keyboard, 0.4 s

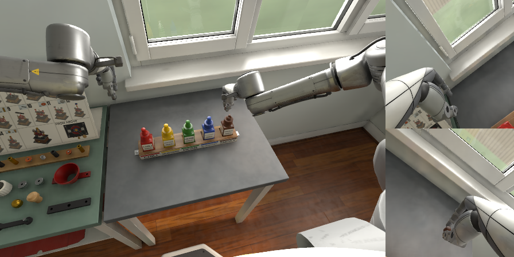R 152 604 610, 0 100 0, -22 0 97, 2, tips 16 38 134, 17 63 136, 7 48 70, -11 45 61. L -256 406 481, 1 100 -1, 18 -1 -98, 13, tips 15 -30 134, 16 -71 135, 7 -47 80, -11 -43 71. Base. Head -13 51. Camera 658, 0 78 63, 100 0 0

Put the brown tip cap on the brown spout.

R> a7 r61 s56 x2 middle 0 1 -2 ring 0 1 -1 L> x1
